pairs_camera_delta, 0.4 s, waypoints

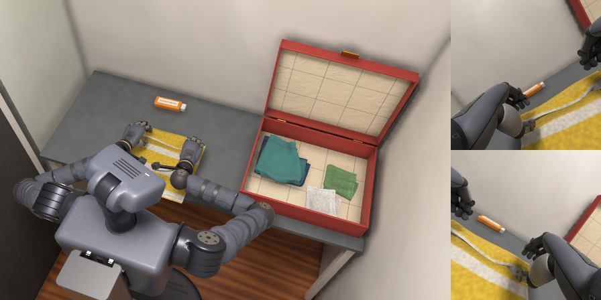R -145 -3 1691, -1 -1 100, 29 -96 -1, 31, tips 15 24 125, 21 70 125, 4 70 125, -13 71 122, -27 72 109. L -316 -55 1713, 23 6 97, -29 96 1, 31, tips 15 -24 124, 21 -70 125, 4 -70 125, -12 -70 122, -27 -73 109. Base. Camera 1484, 7 -55 -83

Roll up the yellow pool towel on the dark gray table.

R: position x=+6 y=-15 z=-3 rotation rx=-13.9 ry=-4.3 rz=+1.7 grip=-1 thumb thumb_x=+0 thumb_y=+0 thumb_z=+0 index index_x=+0 index_y=+0 index_z=+0 middle middle_x=+0 middle_y=+0 middle_z=+0 ring ring_x=+0 ring_y=+0 ring_z=+0 little little_x=+0 little_y=+0 little_z=+0 | L: position x=+3 y=-16 z=-3 rotation rx=-13.6 ry=-4.5 rz=+1.8 grip=-1 thumb thumb_x=+0 thumb_y=+0 thumb_z=+0 index index_x=+0 index_y=+0 index_z=+0 middle middle_x=+0 middle_y=+0 middle_z=+0 ring ring_x=+0 ring_y=+0 ring_z=+0 little little_x=+0 little_y=+0 little_z=+0 | base forward=+0 left=+0 turn_left=+0.0
